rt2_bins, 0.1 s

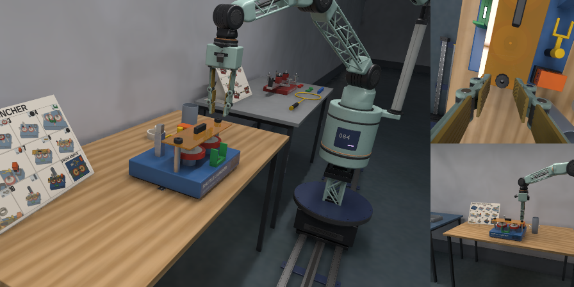R 931 -459 220, 0 0 -100, 8 -100 0, 45. Base. Camera 2121 60 570, -86 -37 -36, -43 90 9

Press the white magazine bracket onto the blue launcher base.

0 128 128 134 128 128 128 190 128 128 128
